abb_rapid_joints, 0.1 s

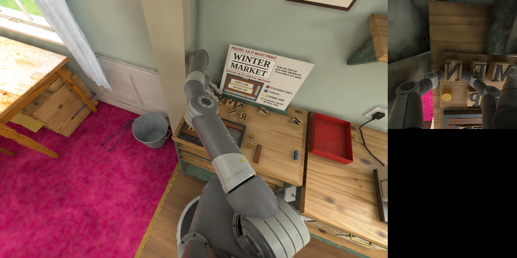R joints -51 90 -69 38 43 87 82, 720 395 42, 8 -6 -99, -2 -100 5, 43, tips 0 -34 176, 30 125 157, 0 32 178, -30 124 157. Torso joints 886. Base. Camera 2 180 878, 46 17 -87, 35 -94 0
MoveAbsJ [-50.7,90.4,-68.9,38.0,43.4,86.8,81.8], vmax, fine, tool0;
g_MoveTo 42.7;
Set_thumb [0.0,-34.4,176.2];
Set_index [30.3,124.5,157.2];
Set_middle [0.0,31.6,178.1];
Set_ring [-30.3,124.1,157.4];
Set_torso [886.2];
Set_base [0.0,0.0,0.0];

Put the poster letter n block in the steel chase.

MoveAbsJ [-50.7,90.3,-68.8,38.1,43.5,86.7,81.7], vmax, fine, tool0;
g_MoveTo 31.6;
Set_thumb [0.0,-28.9,176.2];
Set_index [30.3,124.6,157.4];
Set_middle [0.0,27.1,178.1];
Set_ring [-30.3,123.8,157.9];
